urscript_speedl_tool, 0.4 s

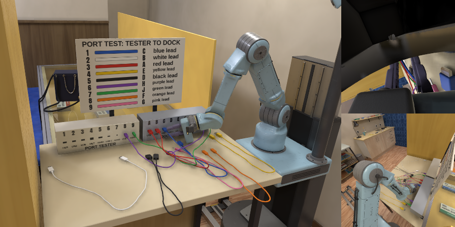R 22 541 1150, -95 31 -4, 31 95 1, 21. Base. Camera 599, 2 38 93, 100 -5 0

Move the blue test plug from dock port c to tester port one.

speedl(in_tool([0.001, 0.001, 0.000, 0.00, 0.00, 0.00]), a=5)
rq_move(255)
set_base([0.000, 0.000, 0.000])
